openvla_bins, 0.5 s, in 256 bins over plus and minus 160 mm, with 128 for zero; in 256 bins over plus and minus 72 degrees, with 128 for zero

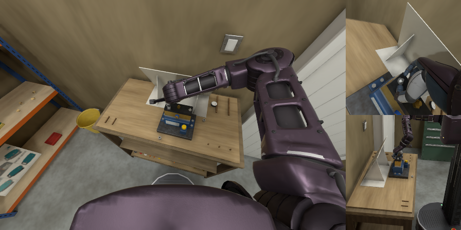R -24 -54 602, -2 57 82, -8 -82 57, 16, tips 14 19 91, 14 58 92, 6 36 59, -8 35 50, -18 34 46. Base. Head 0 57. Camera 654, 0 -54 -84

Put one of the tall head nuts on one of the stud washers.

128 115 108 128 128 128 50 128 128 128 128 128 128 128 128 129 127 128 130 128 128 129 128 128 128 128 128
